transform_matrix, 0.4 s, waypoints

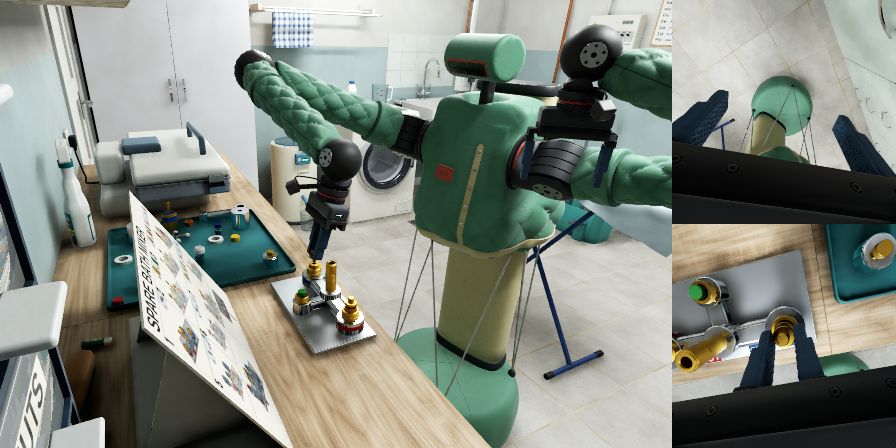R 691 -5 950, 25 -8 -96, -30 -96 0, 21. L 416 361 1157, -1 0 -100, 50 -86 0, 110. Base. Camera 1227 622 1384, -63 -66 -41, -73 68 2
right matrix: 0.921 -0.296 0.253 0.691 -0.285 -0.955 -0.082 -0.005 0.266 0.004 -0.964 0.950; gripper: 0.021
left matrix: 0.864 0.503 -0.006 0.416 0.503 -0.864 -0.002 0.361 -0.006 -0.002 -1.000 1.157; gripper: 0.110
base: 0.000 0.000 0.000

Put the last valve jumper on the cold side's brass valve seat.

right matrix: 0.921 -0.296 0.253 0.692 -0.285 -0.955 -0.082 -0.005 0.266 0.003 -0.964 0.943; gripper: 0.000
left matrix: 0.864 0.503 -0.007 0.416 0.503 -0.864 0.000 0.361 -0.006 -0.003 -1.000 1.157
